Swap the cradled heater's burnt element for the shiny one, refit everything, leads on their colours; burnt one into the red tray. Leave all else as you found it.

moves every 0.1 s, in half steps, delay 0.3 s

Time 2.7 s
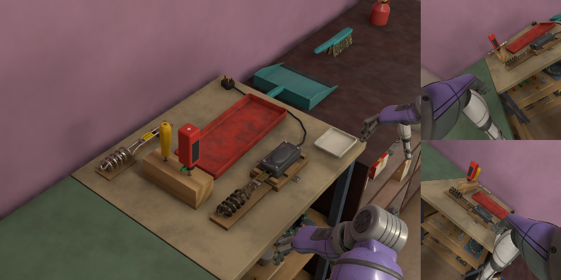C540 R614725515500600500418500557096t515488623i521606624m504606625r487607622e695709534 L554723420500600500582500443096t515512623i521394624m504394625r487393622e556707340

hold
R500494500 L500494500
R502482499e488500504 L502482499e492502513
R502466499e479498505 L502466499e486498522
R500454500e475490505 L500454500e485488525
R500454500e480480502 L500454500501500502500e492480520
R500462500e488478501 L500462500e495480513
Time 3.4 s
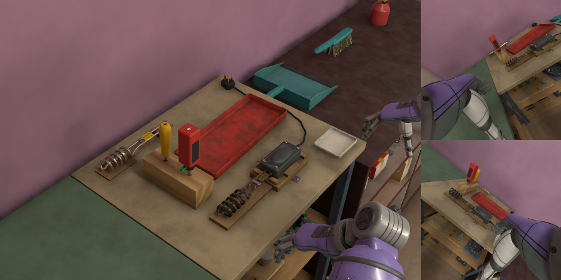C540 R615722515500600500418500557096t515488623i521606624m504606625r487607622e694709534 L555721420500600500582500443096t515512623i521394624m504394625r487393622e556707341

R500466500e492478498 L500466500e495478511
R500462500501500502500e492474498 L500462500e495472511
R500462500e493474497 L500462500e497472509
R500462500e489472498 L500462500e499476513
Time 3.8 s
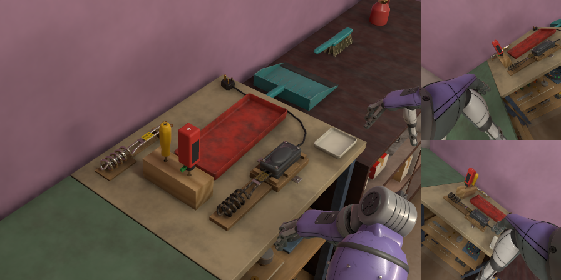C540 R615712515500600500418499557096t515488623i521606624m504606625r487607622e689706534 L555711420500600501582501443096t515512623i521394624m504394625r487393622e554704345

R498464501e489474498 L498464501e497478514
R498470501e492478498 L498470501499500498500e498482511
R498478501499500498500e496480498 L498478501e500484510
Re496492498 L498492501e497500507
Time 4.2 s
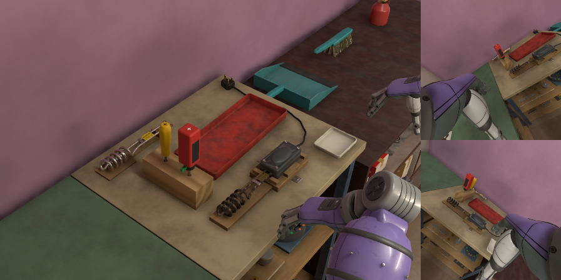C540 R615704515499600501418499557096t515488623i521606624m504606625r487607622e687700534 L555703420499600501582501443096t515512623i521394624m504394625r487393622e553698348

R500502500 L500502500
hold
hold
hold
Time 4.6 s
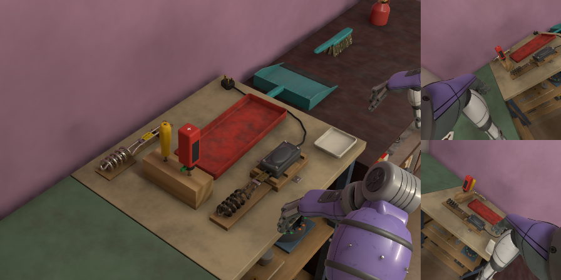C540 R614700515500600500418500557096t515488623i521606624m504606625r487607622e686696534 L554699420500600500582500443096t515512623i521394624m504394625r487393622e553696350

B501500499
B508501496
B519501490
B531502484
B542502478
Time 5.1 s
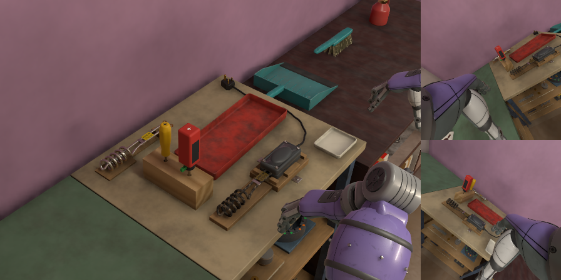C540 R615700516500600500418500558096t515488623i521606624m504606625r487607622e686697534 L554699421500600500582500442096t515512623i521394624m504394625r487393622e553696350

B551503474
B559503470
B563503467
B565503466
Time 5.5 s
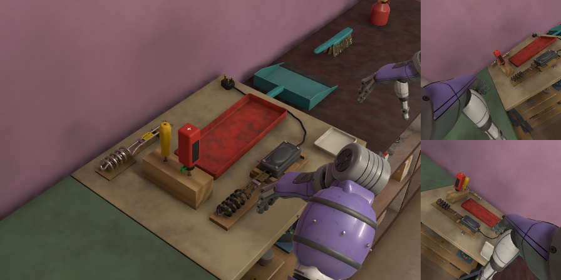C540 R608700526500600500421499562096t515488623i521606624m504606625r487607622e682697539 L543699434500600500579500438096t515512623i521394624m504394625r487393622e540696362

B564502466
B561502468
B558503469
B550503474
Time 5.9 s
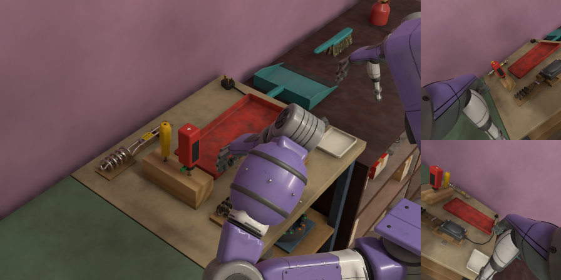C540 R597701547500600500428500569096t515488623i521606624m504606625r487607622e672697552 L523699463500600500572500431096t515512623i521394624m504394625r487393622e514696389

B543502477
B532501483
B520501489
B509501495
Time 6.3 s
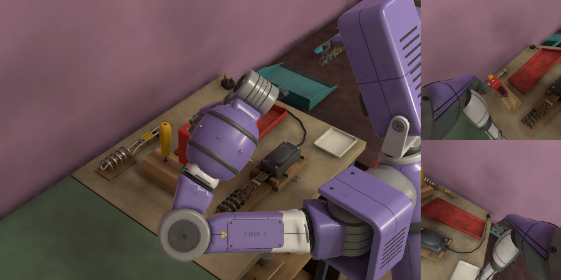C540 R589700566500600500434500575096t515488623i521606624m504606625r487607622e665697565 L508699488500600500566500425096t515512623i521394624m504394625r487393622e492696417

hold
hold
hold
hold
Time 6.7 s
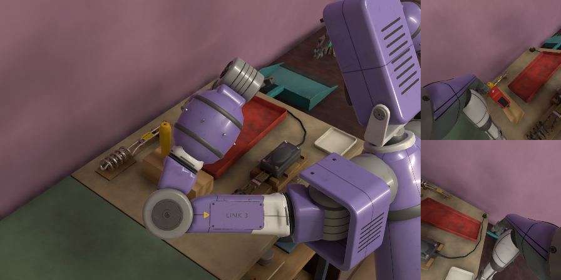C540 R588701572500600500436500577096t515488623i521606624m504606625r487607622e662697570 L504699497500600500564500423096t515512623i521394624m504394625r487393622e484696429

hold
hold
hold
hold
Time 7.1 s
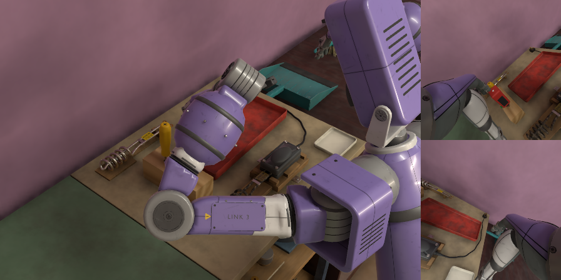C540 R588700572500600500436500577096t515488623i521606624m504606625r487607622e662697570 L505699496500600500564500423096t515512623i521394624m504394625r487393622e485696429

R498502497497500502500
R493506493492500503500
R488510486486500505500e502498499
R482514478480500506500e504500499
R480516470472502509500e502502499
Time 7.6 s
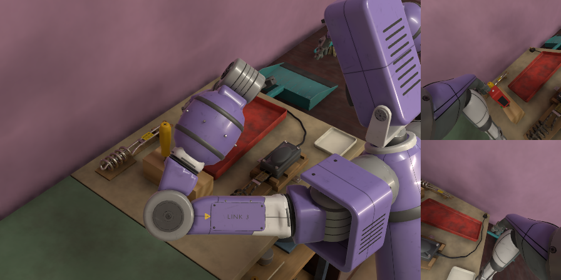C540 R588701571499600499436500577096t515488623i521606624m504606625r487607622e662697570 L505699496500600500564500423096t515512623i521394624m504394625r487393622e485696429

R475518464465504512500e503502498
R470518457456506513500e508502497
R470516450449510514500e508504497
R469510444441512514500e508504497
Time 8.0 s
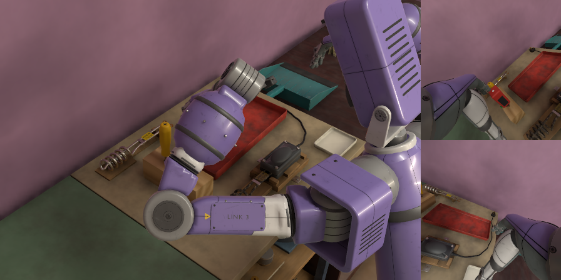C540 R584704565494598482437510577096t515488623i521606624m504606625r487607622e662697570 L505699496500600500564500423096t515512623i521394624m504394625r487393622e485696429

R466504441434516514500e508508497
R466494441426522512500e509508496
R466484443416528509500e511506495
R463472450406534504500e511504495
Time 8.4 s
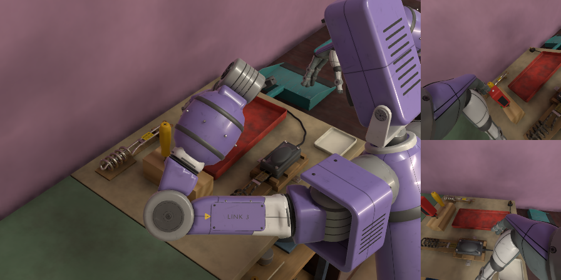C540 R576706552482582445441536572096t515488623i521606624m504606625r487607622e664698570 L505699496500600500564500423096t515512623i521394624m504394625r487393622e485696429

R459460462397540498500e509508496
R459450482392544495500e513504494
R457446505383546489500e517506493
R455444533374550483500e517508493
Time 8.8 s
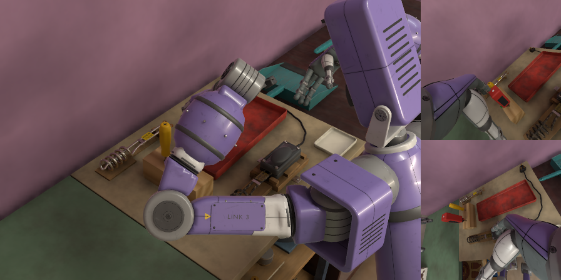C540 R568700539463533413453574548096t515488623i521606624m504606625r487607622e666699569 L505699496500600500564500423096t515512623i521394624m504394625r487393622e485696429

R456450560370552480500e514508493
R458460580370552480500e520506491
R462474589378552485500e520506491
R472488583399550492500e516504491
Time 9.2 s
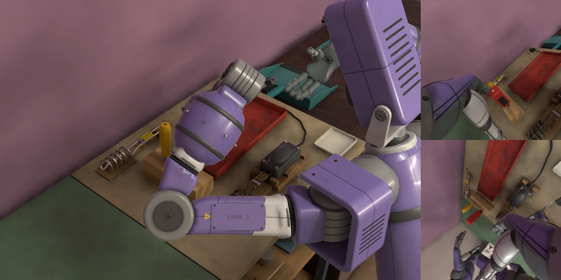C540 R557686543433466434470594482096t515488623i521606624m504606625r487607622e668701568 L505699496500600500564500423096t515512623i521394624m504394625r487393622e485696429

R483502567419548495500e519502489
R493516561431548494500e519500489
R501532555437548490500
R510552554439548486500
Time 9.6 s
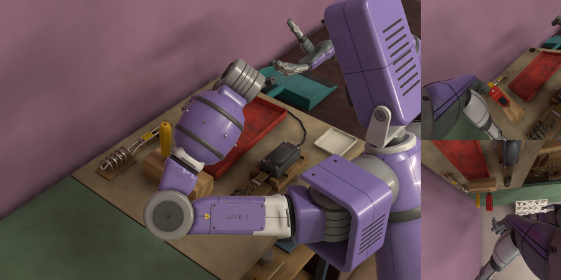C540 R549680563416447505460556428096t515488623i521606624m504606625r487607622e672702566 L505699496500600500564500423096t515512623i521394624m504394625r487393622e485696429

R521568548440550480500
R534588542441550475500e519494489
R544598535442550472500e513504491
R554608533438550467500
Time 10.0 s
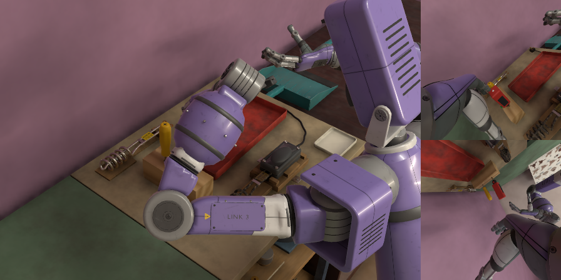C540 R550690578423470557436525427096t515488623i521606624m504606625r487607622e676702564 L505699496500600500564500423096t515512623i521394624m504394625r487393622e485696429

R560598534434550468500
R554580533433546473500
R544558528436540481500
R532538519437534485500
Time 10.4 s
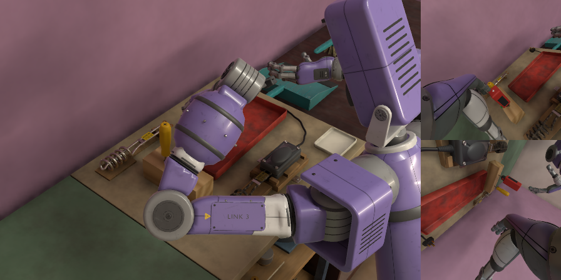C540 R561713587449517584416514447096t515488623i521606624m504606625r487607622e679701562 L505699496500600500564500423096t515512623i521394624m504394625r487393622e485696429

R525524507442528489500
R522518497443522491500e484502509
R518512488447518493500
R515506480448516492500
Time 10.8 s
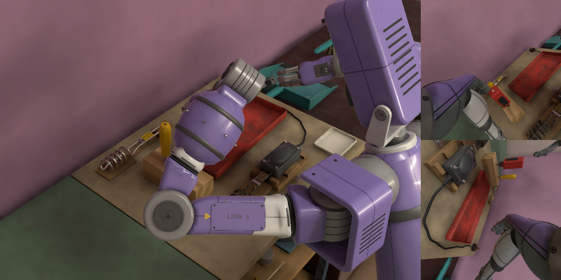C540 R571726592479562575405506468096t515488623i521606624m504606625r487607622e678700563 L505699496500600500564500423096t515512623i521394624m504394625r487393622e485696429

R511498473451512492500
R510494469455508495500
R510490469461506496500
R508486470465504495500
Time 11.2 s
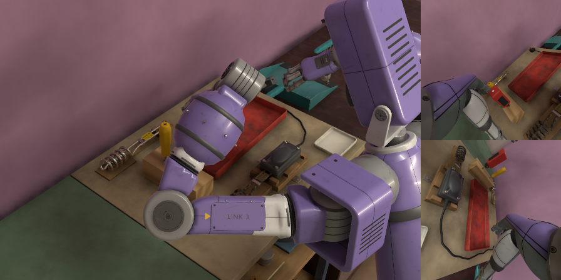C540 R575729588492588548402503479096t515488623i521606624m504606625r487607622e675700565 L505699496500600500564500423096t515512623i521394624m504394625r487393622e485696429

R507484471468502496500
R506484474471500496500
R506486477474500498500
R504486481480500499500
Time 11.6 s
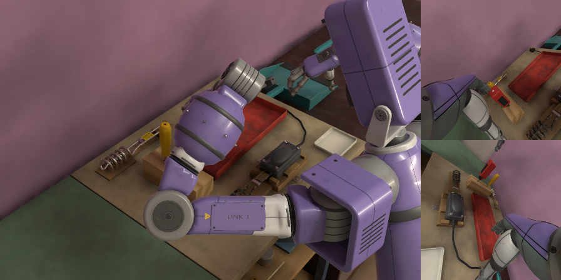C540 R578727580498598521402501482096t515488623i521606624m504606625r487607622e673699566 L505699496500600500564500423096t515512623i521394624m504394625r487393622e485696429

R503488486484500499500
R502492492490500500500
R501496494494500499500
R501498497
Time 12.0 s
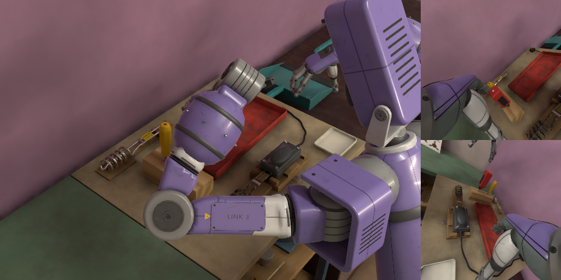C540 R579724575499600504402500482096t515488623i521606624m504606625r487607622e672699566 L505699496500600500564500423096t515512623i521394624m504394625r487393622e485696429

hold
hold
R500514500 L496502505500512500500t500498501i500502501m500503500r500503500e501496484
R500528500 L492504510501524502500t500492501i500508501m500508500r500508500e502494464
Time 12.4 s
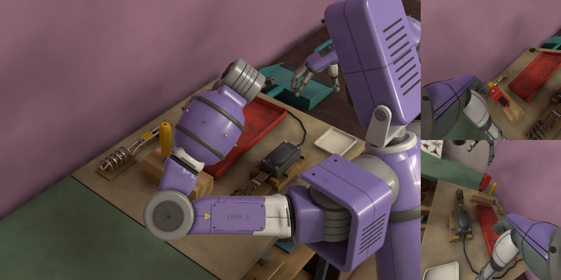C540 R579724573500600500402500482096t515488623i521606624m504606625r487607622e671698567 L505699496500600500564500423096t515512623i521394624m504394625r487393622e485696429

R500540500500498500500 L489504515503538501500t500489501i500511501m500512500r500512500e504496453
R501546502 L485506520504550499500t500488500i500513500m500512500r500512500e506504459
R501544502 L480508524503558498500t500488500i500511500m500512500r500512500
R501534502 L479508526504564499500t500487500i500512500m500512500r500512500
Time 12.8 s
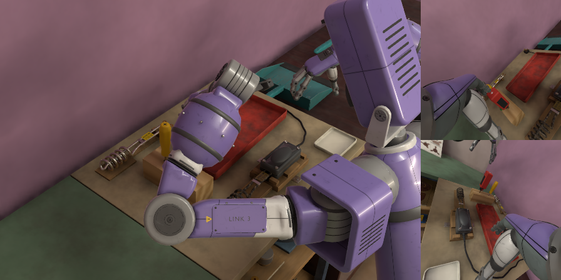C540 R579727573500600500402500482096t515488623i521606624m504606625r487607622e672699566 L504700498500600500554501416092t515507624i521400626m504399625r488399622e485695426

R500518500501500502500 L479508526506566501500t500496500i500501500m500503500r500506500
R500506500 L479508526504566502500t501483499i500509500m500504500r500506500
L480510528503566501500t500498500i500502500m500502500r500502500
L480510528503566501500t500497500i500505500m500505500r500504500
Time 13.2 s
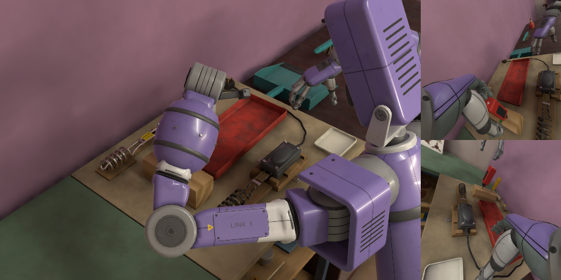C540 R579736574500600500402500481096t515488623i521606624m504606625r487607622e673701565 L500701503501600503512503401062t515492624i521415626m504414625r488414622e486698420

L481508525504560502500t500495500i500504500m500502500
L482506522504556502500t501472495i500516498m500507499
L488506518503544501500t499501500i500501500m500502500
L492504513503532501500i500496500
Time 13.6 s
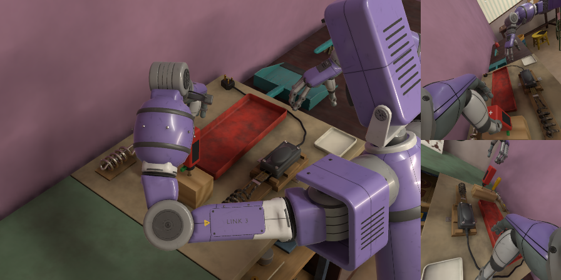C540 R579736574499600500402500481096t515488623i521606624m504606625r487607622e674702565 L495703509503600505464505407054t516487624i521419626m504417625r488418622e485702427

L495502506501516502500t499517502
hold
hold
L500500500500500500500
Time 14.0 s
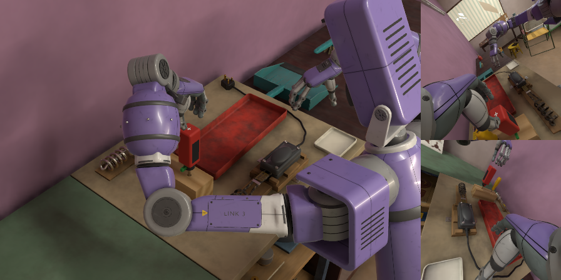C540 R579736574500600500402500481096t515488623i521606624m504606625r487607622e674702565 L493704513505600506439508421047t515483624i521422625m504420625r488419622e485704437

hold
L500504500
L498522501499496498500
L495542503497494499500e501516480
L497558502e501518473
R500500500 L498568501500498500500e503526469
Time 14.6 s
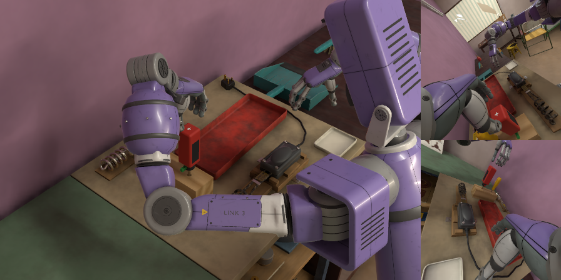C540 R579736574499600500402500481096t515488623i521606624m504606625r487607622e674702565 L493704513504600506438507422052t515487624i521420625m504420625r488419622e485704438

L500572500e505532472
L500568500
L500564500
L500552500
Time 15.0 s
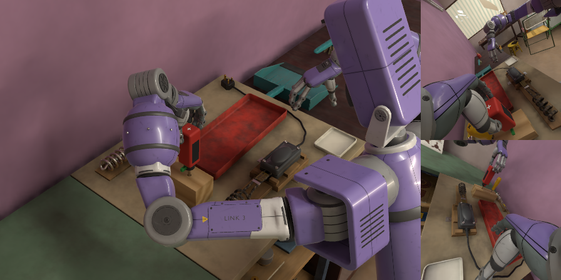C540 R579736574499600500402500481096t515488623i521606624m504606625r487607622e674702565 L492716513505600505440507420052t515487624i521420625m504420625r488419622e485708433

L500530500
hold
hold
L499502498
